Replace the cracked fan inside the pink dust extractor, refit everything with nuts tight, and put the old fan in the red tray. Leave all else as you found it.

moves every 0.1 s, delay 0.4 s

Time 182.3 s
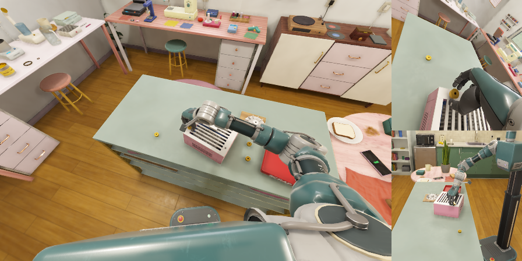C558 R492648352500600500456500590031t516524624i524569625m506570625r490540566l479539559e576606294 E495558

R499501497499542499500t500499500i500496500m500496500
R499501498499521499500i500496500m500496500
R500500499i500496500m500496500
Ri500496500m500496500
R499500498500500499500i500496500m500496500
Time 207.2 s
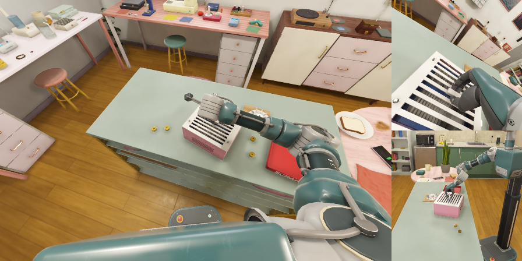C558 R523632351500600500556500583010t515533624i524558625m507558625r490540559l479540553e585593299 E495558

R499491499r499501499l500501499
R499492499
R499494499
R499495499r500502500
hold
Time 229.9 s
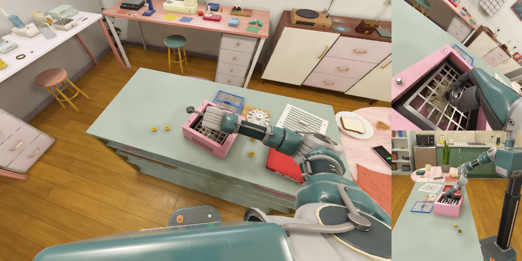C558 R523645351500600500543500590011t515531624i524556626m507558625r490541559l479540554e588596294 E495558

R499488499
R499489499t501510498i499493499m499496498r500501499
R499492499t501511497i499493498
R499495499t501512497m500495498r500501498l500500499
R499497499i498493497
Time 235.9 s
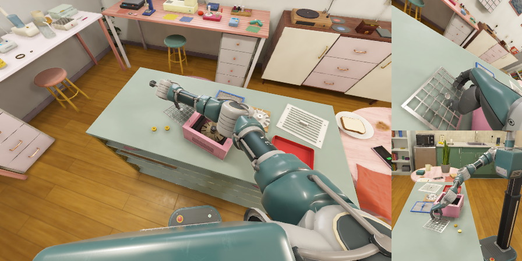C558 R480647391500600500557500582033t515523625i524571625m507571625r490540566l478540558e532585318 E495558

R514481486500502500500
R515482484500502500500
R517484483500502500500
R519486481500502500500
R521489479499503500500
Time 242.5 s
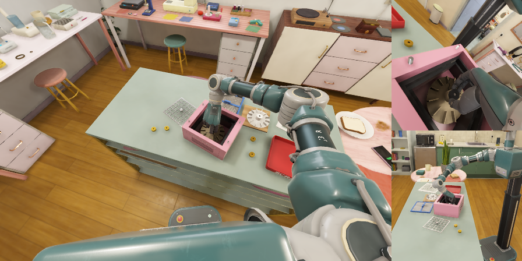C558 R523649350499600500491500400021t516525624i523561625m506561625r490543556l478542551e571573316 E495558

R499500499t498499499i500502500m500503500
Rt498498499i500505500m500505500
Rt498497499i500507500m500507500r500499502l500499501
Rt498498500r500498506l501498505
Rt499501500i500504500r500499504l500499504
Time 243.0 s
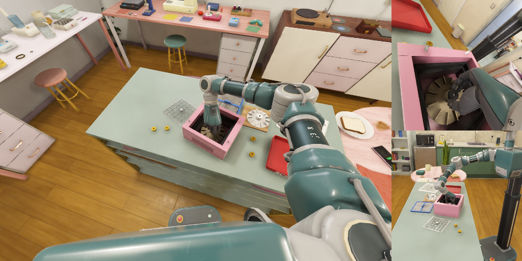C558 R523648350500600499516500401028t517521625i523564625m506564625r490543556l478542551e565572319 E495558

R501500500t500503500m501501500r500499506l500499502
Rr500499505l501498503
hold
Rr500500502
Rr500500501l500500501
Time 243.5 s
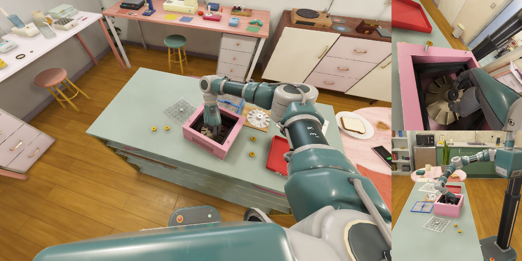C558 R523649350500600500516500401036t515520624i523571625m506571625r490541561l478540555e565572319 E495558

R499499499500508500500
R499499500500529500500l500501501e513503494
R500500500500547500500
R500500499500554500500l500501501e534504484
R499500499500555501500
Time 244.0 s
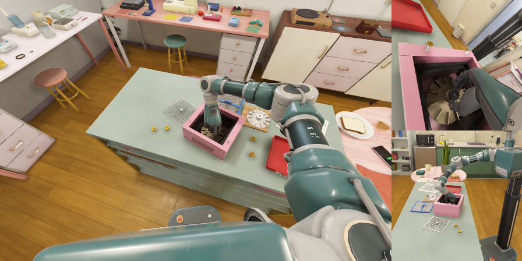C558 R523649350500600500511500401035t515522624i523571625m507571625r490540566l479538558e566572319 E495558

R498499499500555501500e542500476
R498499499500555501500
R498499500500556501500
R499499500500553501500e535492473
R499499499500547501500
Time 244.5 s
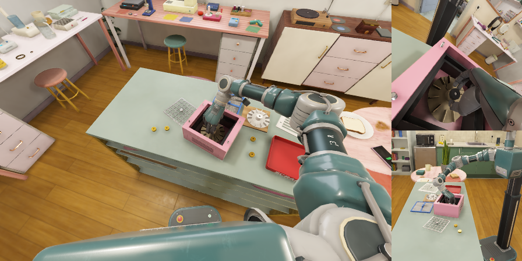C558 R523649350501600500427501432035t515522624i523571625m507571625r490540566l479539559e584573310 E495558

R499499499501542501500e520484485
R499499499501537501500
R499499499500532501500
R498499498499528501500
R498499498499527500500e506507491
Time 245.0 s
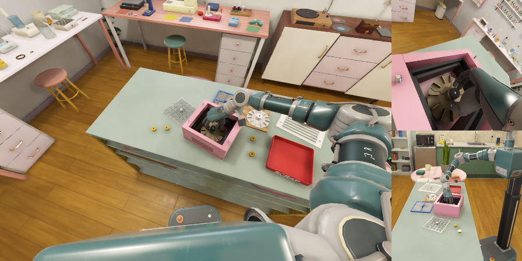C558 R523650351501600500401501517035t515522624i523571625m507571625r490540566l479539559e600568298 E495558

R498499499500529500500e506524485
R500500499500534500500e505534481
R501499500500538500500e500540481
R501499501500543500500
R500500501500550500500
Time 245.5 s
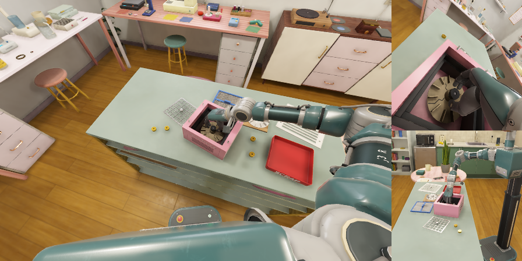C558 R523650351500600499425501566035t515522624i523571625m507571625r490540566l479539559e604569293 E495558

R499499501500554500500
R499500500500555500500i500501500
R500500499500555499500t500504500i500497500m500496500
R500500498499555499500
R499500498499542499500i500496500m500496500e464519514
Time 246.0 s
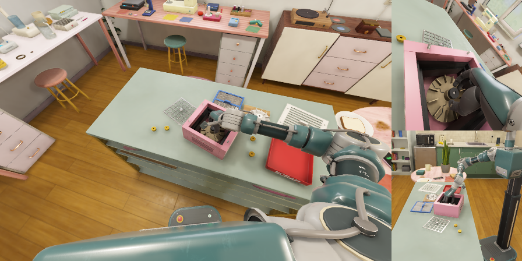C558 R523649351499600499488501599035t515522624i523571625m507571625r490540566l479539559e601584289 E495558

R498500499499521499500t501498500i500497500m500496500
Ri500497500m500496500
Ri500497500m500496500
Ri500497500m500496500
Ri500497500m500496500
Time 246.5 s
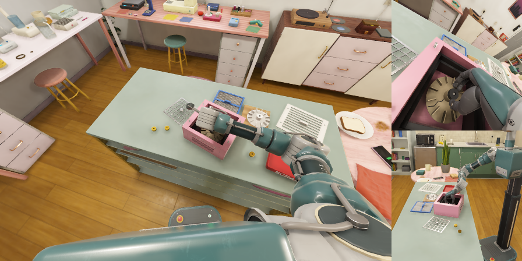C558 R524649351499600500569500572029t514523624i523567625m507566625r490540566l479539559e581600296 E495558

Ri500497500m500496500
Ri500496500m500501500
R498499498500495500500t500502500i500501500m500499499
R498499498501476500500t501507499i500499499m499497498r500500499l500500499
R498500498501456499500t501511498i499496498m499494498r500500497l501500497
R498499497501447499500t500506499i500497499m500496499e542472484
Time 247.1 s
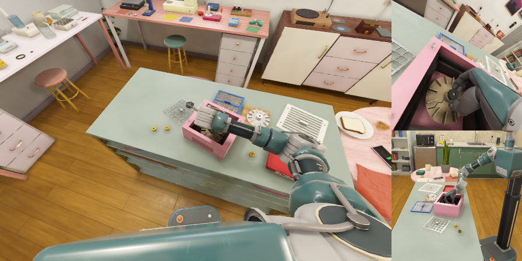C558 R524649351500600500570500572026t515521624i524563625m507561626r490540566l479539559e580600296 E495558

R496499497501445500500t500505499r500500497l501501497
R496499497500445500500t499505499i499495499m500496499r500500497
R496499496500446500500t500506499i499493498m500495498r500500497l500500498e526468491
R496500496500453501500t500506499m500493497r500500497l500500498e517467500
R496500495500460501500i499492498l500500498e510471505
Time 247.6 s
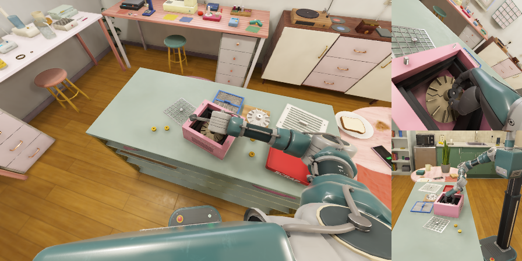C558 R523650351501600500503500600022t515526624i524564625m506561625r490540563l479540556e596590290 E495558

R497500495499464501500r500501497l500501498
R497500495499466501500t503506499l500501498
R498500495499467500500i499494498
R498500495500468500500r499501499l500501499
R498500495499466499500
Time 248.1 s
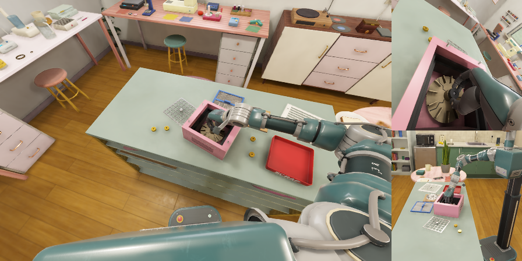C558 R523649351501600500429500570021t513527624i524564625m506562625r490541558l479540553e604574290 E495558

R498500494499463499500
R498500494499460500500r500501499e482508516
R498500494499454500500e475508522
R499500494499448499500e467508527
R499500494498445499500e460507530
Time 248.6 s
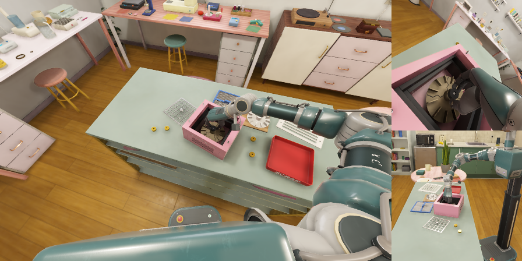C558 R523649351501600501402501522021t514526624i523564625m506561625r490542557l478542551e602571294 E495558

R500500494498445499500e457504530
R501500495499445499500e456501528
R501499496499445498500t503510498i500497499m500496498e456498524
R502499496499444498500e458496521
R502500497499447498500t502508499i500497500m500497499e463496517
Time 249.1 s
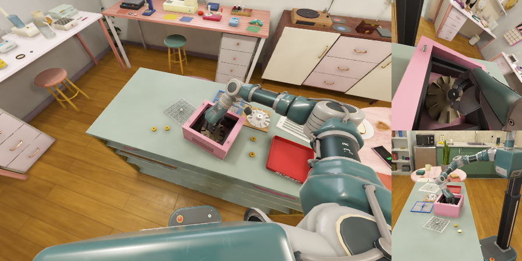C558 R522649350499600501422500438021t514525624i523562624m506560625r490542556l478542551e588575306 E495558

R501499497499465498500t500503500i500499500m500499500
R501499498500485498500t499500500i499500500m500501500
R501500498500496499500t499499500i500501500m500502500
R500500498500501500500t499499500i500502500m500502500
R499500499500519500500t500499500i500503500m500503500
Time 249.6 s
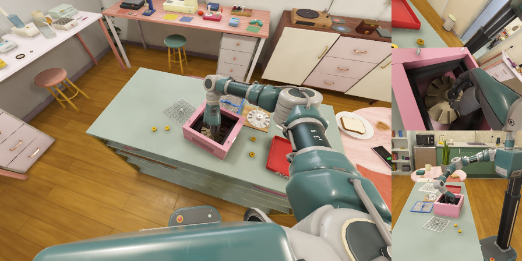C558 R523649350499600500510500400022t515524624i524562625m506559625r490542556l478542551e567573318 E495558

R498499499499541500500t501497500i500504500m500504500
R499499499499553500500t501497499e531505485
R499499499500555500500i500502500
R498499499500555501500t500501500i500503500m500505500r500500503l500498502
R498499499500555501500t500503500i500503500m500506500r500499504l501497503e541501473
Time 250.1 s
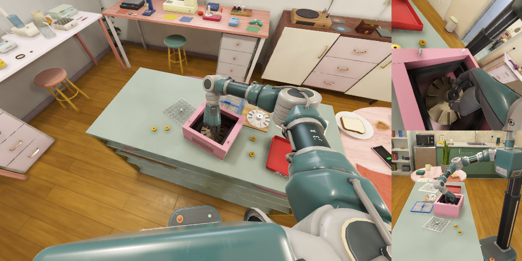C558 R523649350500600501494501400028t514521625i523565625m506563625r490542556l478542551e568574318 E495558

R498499500500556501500i500503501r500497504l501498505
R498499500500555501500r500499505e537494471
R499499499500550501500i500501500r500499504l500500503
R499498500501543501500m500501501r500500504
R498499500501539501500t500501501r500500502l500500502
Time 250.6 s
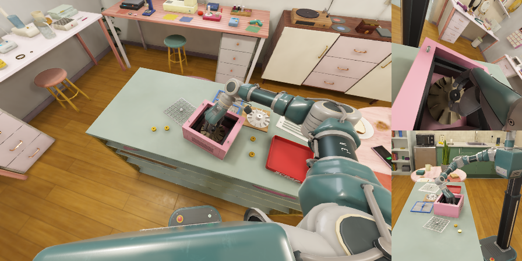C558 R522649350501600500413501451034t515520624i523569625m506570625r490542559l479539554e587576307 E495558

R498499499500536501500r500500502
R498498498500533501500l501500502
R499499498500532501500e507512486
R499500499500535501500l500500501e504530480
R500500500499538500500e499540479
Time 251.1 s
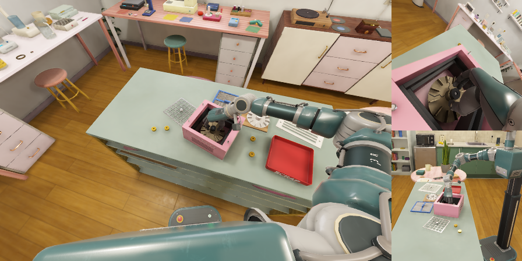C558 R522650351501600500407501538034t515522625i523571625m506572626r490540565l478539558e602571294 E495558

R500499501500541500500e492543482
R500499501500547500500
R500499500500553500500
R500499500500555500500
R500500499500556499500t500504500i500498501m500496500
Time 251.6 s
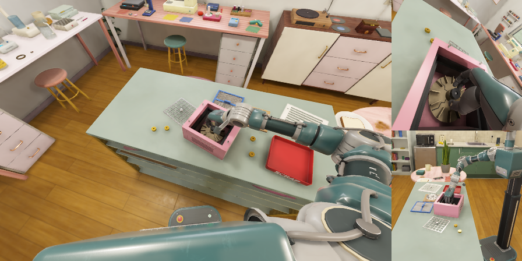C558 R522649350500600499450501587034t515522625i523571625m506572626r490540566l478539560e603585286 E495558

R500500499499556499500t500506500i500496501m500494500
R499500498499552499500t500506500i500495500m500494500e453526515
R499500498499533499500t500506500i500493500m500494500
R499500499499513499500t500500499i500493500m500494500
R500500499499503499500t501503499i500498499m500499499
